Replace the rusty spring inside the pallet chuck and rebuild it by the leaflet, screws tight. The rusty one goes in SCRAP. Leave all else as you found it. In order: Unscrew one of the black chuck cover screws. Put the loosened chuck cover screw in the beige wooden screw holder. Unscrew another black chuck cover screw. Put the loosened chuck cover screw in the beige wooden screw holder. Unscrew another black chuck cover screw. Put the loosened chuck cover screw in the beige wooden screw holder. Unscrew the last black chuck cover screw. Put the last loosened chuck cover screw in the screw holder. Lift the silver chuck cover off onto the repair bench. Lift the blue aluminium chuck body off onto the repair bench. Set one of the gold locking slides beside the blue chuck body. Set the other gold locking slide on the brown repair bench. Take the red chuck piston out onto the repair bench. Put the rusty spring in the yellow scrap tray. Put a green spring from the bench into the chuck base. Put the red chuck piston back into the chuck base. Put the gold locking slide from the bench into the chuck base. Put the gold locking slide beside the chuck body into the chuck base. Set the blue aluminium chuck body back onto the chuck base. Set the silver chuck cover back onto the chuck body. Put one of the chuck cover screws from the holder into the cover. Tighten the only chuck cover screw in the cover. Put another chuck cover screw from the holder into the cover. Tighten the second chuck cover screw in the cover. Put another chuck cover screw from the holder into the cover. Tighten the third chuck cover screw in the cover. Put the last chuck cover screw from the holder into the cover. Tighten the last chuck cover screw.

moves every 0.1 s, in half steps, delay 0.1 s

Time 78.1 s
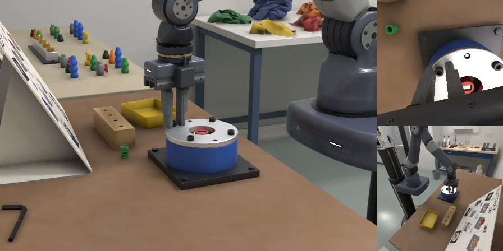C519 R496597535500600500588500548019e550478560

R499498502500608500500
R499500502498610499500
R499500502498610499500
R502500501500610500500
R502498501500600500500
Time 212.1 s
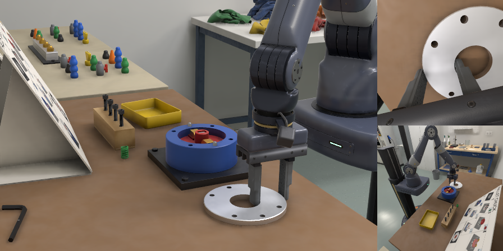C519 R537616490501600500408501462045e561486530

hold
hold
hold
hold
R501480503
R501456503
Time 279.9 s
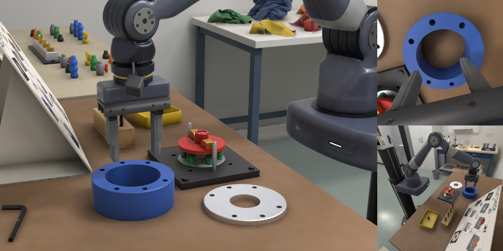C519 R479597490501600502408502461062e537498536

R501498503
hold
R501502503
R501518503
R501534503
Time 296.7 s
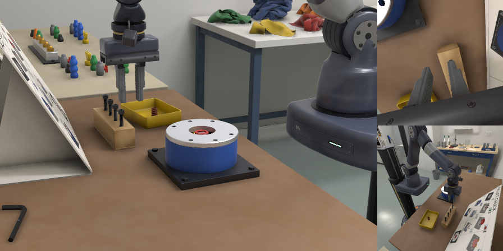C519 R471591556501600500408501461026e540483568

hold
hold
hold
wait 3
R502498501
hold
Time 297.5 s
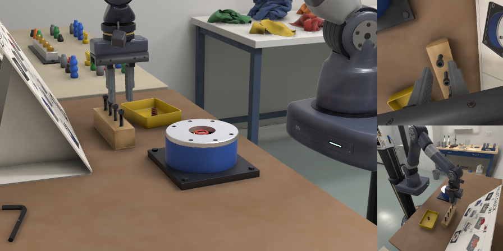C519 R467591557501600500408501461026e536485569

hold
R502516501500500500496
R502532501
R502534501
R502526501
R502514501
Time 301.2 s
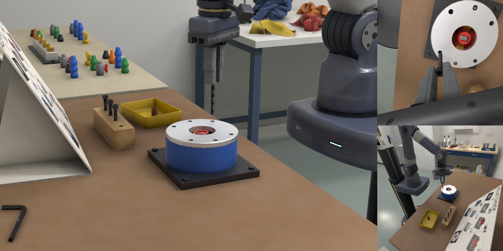C519 R514577543501600501441501419012e576468571

R501522503
R501520503
R499512502
hold
hold
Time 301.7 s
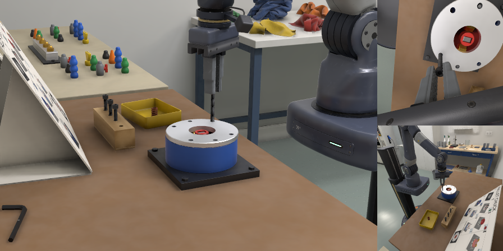C519 R514582543501600501441501419012e573468570

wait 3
R499500502
hold
hold
R500500500
hold
R500502500
R500518500
R500538500
R500554500
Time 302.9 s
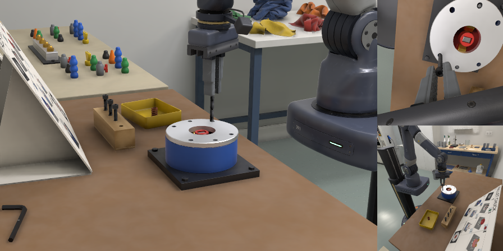C519 R514584543500600501441501419012e571469569

R502560501
R502546501
R499526502
R501510503
hold
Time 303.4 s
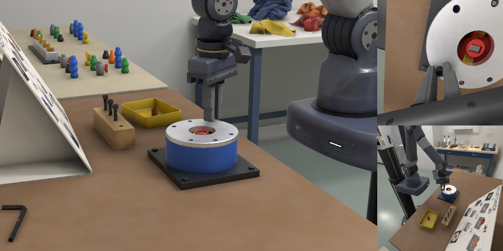C519 R514596543501600501441501419012e562472565

hold
R499502502500546500500
R499502502500592500500
R499502502500610500500
R499502502500610500500
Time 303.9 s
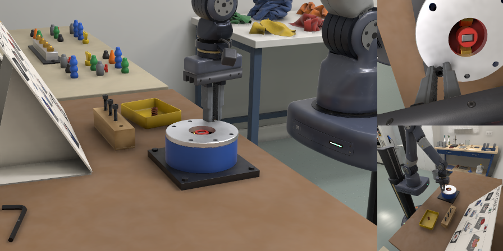C519 R514596543501600501412501453012e562472565

R499502502500610500500
R499502502500608500500
R499502502499610502500
R499502502499610502500
R499502502500608500500
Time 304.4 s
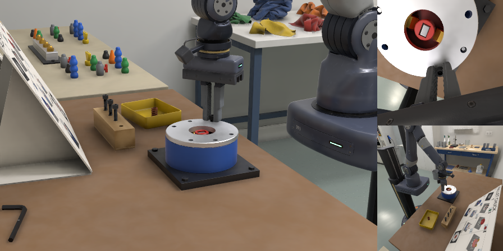C519 R514596543501600501415500552012e562472565

R499502502500610500500
R499502502500610500500
R499502502500612500500
R499500502500610500500
R499500502502608501500
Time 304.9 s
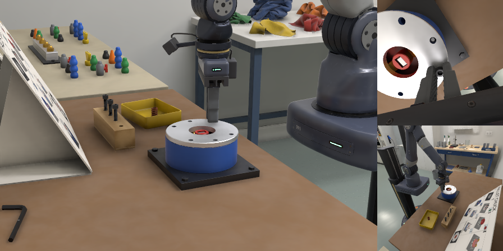C519 R514596543501600501501499600012e562472565

R499500502502612501500
R499500502500608500500
R499500502499608502500
R499500502501608503500
R499500502500610500500
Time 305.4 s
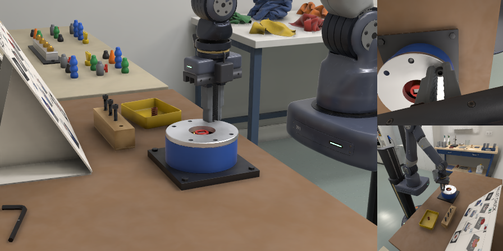C519 R514597543501600501588499548012e562472565

R499500502500608500500
R499500502500608500500
R499500502500608500500
R499500502502608501500
R499500502502594501510
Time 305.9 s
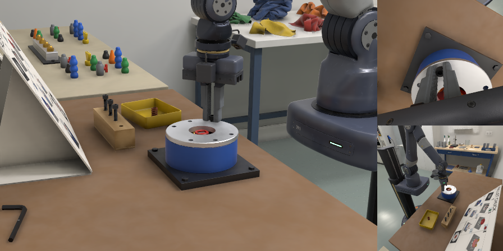C519 R514597543502600500586499449012e562472565

R499500502500518500507
R501500503500434500500
R502500501500398500500
R500500500500390500500
R500500500500388500500
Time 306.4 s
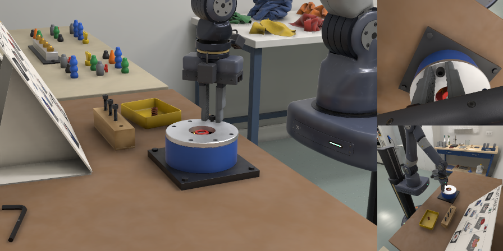C519 R514597543501600501596499474019e562472565

R502498501498392499500
R501498503498392499500
R499500502500390500500
R500500500500390500500
R500500500500392500500
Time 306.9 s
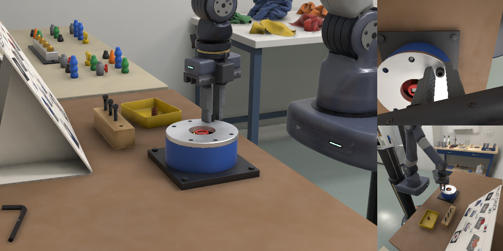C519 R514597543501600501571499570019e562472565

R501498503500390500500
R501498503501390498500
R499500502501390498500
R500500500500390500500
R502500501498390499500
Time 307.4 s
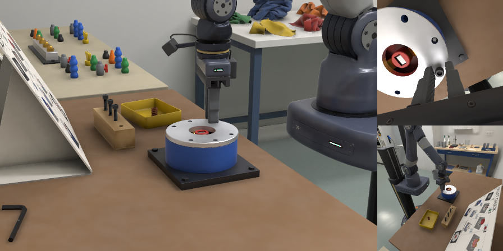C519 R514597543501600501475499597019e562472565

R502500501498392499500
R499500502500390500500
R499498502500390500500
R500498500500392500500
R500500500500392500500
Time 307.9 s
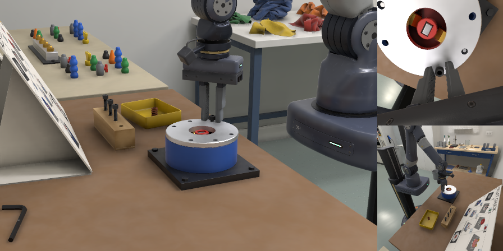C519 R514597543501600501404501527019e562472565

R502500501500390500500
R501500503500390500500
R499498502500392500500
R500498500500390500500
R500500500500392500500
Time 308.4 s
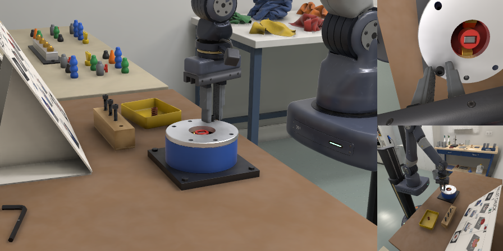C519 R514597543501600501429501430019e562472565

R501500503500392500500
R501500503500392500500
R500500500500398500500
R500500500500436500500
hold
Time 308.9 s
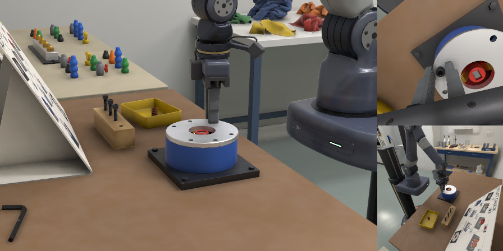C519 R514597543501600501517501402019e562472565

hold
R499498502500500500481
hold
hold
R501500503
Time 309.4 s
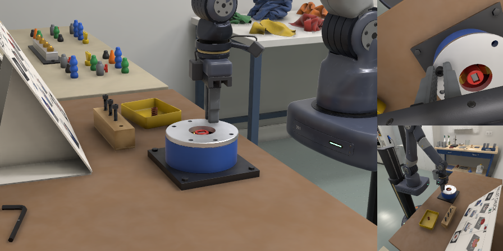C519 R514597543501600501521501402012e562472565

hold
hold
R501500503500546500500
R501500503500592500500
R501500503500608500500
R501500503500610500500
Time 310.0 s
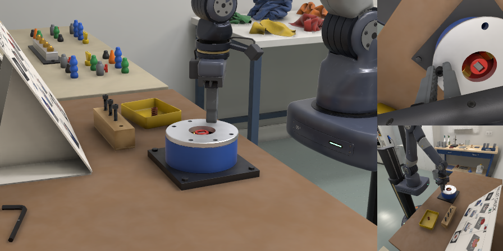C519 R514597543501600501477501403012e562472565

R501500503500608500500
R501500503500610500500
R501500503500610500500
R499500502500608500500
R499498502502610501500
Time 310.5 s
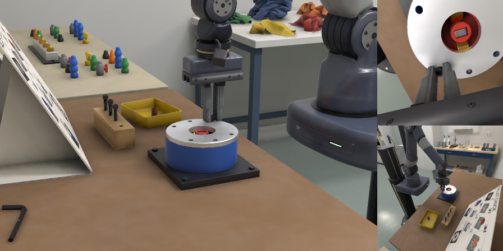C519 R514597543501600501404501472012e562472565

R499498502502608501500
R499498502499608502500
R499498502499610502500
R499498502502610501500
R499498502502610501500
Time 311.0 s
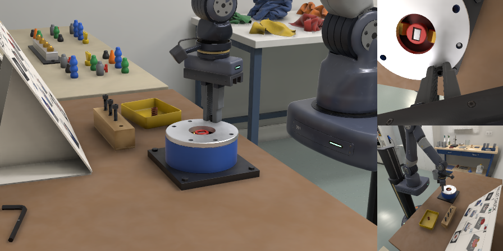C519 R514597543501600501428500569012e562472565

R499498502499608502500
R499498502499610502500
R499498502500610500500
R499498502500608500500
R499498502502608501500
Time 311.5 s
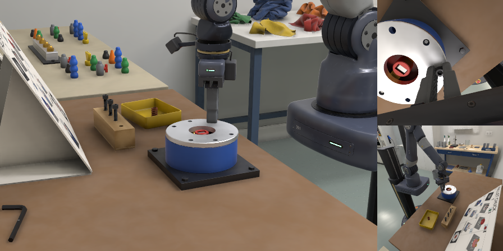C519 R515597543501600500523499597012e562472565

R499498502502608501500
R499498502502610501500
R499498502499608502500
R499498504499608502500
R499498504502608501500
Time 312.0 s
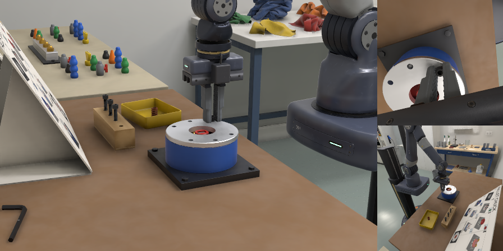C519 R514597543501600500595499530012e562472565

R499498504502610501500
R501498503502608501500
R501498503502608501500
R501498503500594500510
R501498503500516500507
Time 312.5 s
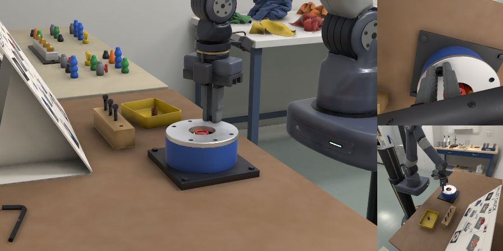C519 R514597543501600501575499433012e562472565

R501498503500434500500
R499498502500398500500
R499498502500392500500
R500500500500392500500
R500500500500390500500
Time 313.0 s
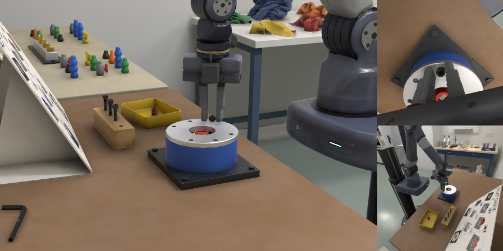C519 R514597543501600501600499494019e562472565

R502500501500390500500
R502500501498392499500
R499498502498390499500
R499498502500392500500
R500500500500392500500
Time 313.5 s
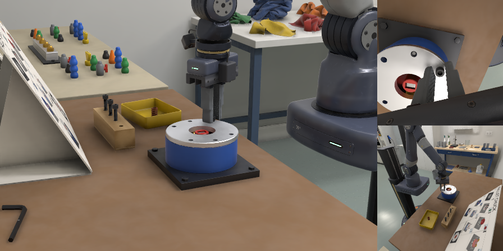C519 R514597543501600501555499584019e562472565

R502500501500392500500
R501500503500392500500
R499498502501392498500
R500498500501392498500
R500500500500392500500
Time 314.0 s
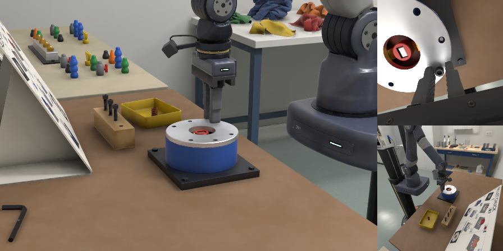C519 R514597543501600501456500590019e562472565

R502500501500390500500
R501500503500390500500
R499500502498390499500
R499498502500390500500
R500498500500392500500
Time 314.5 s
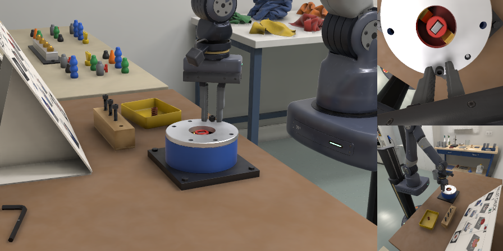C519 R514597543501600501400501506019e562472565

R502500501500392500500
R501500503500394500500
R502500501500390500500
R500500500500392500500
R500500500500390500500
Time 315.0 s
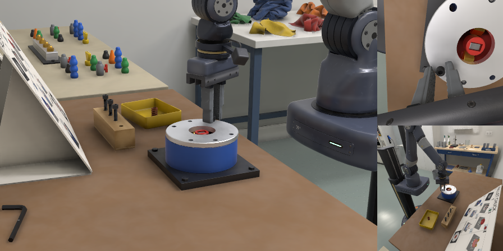C519 R514597543501600501444501417019e562472565

R499498502500390500500
R499498502501400498500
R499500502500438500500
R502500501
hold
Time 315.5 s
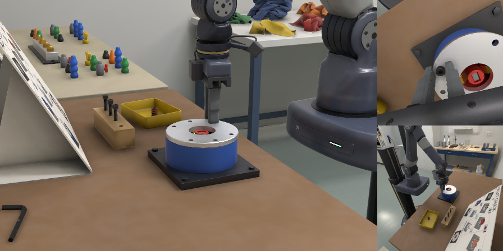C519 R514597543501600501521501402019e562472565

R500498500500500500481
hold
hold
R501500503
hold
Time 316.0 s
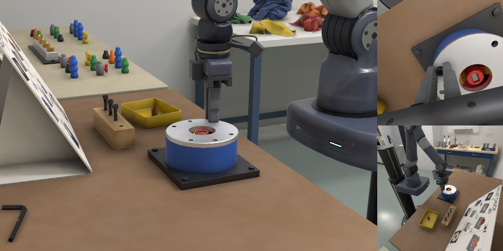C519 R514597543501600501522501402012e562472565

hold
R501500503500546500500
R501500503500594500500
R501500503500610500500
R501500503500608500500
R501500503500608500500
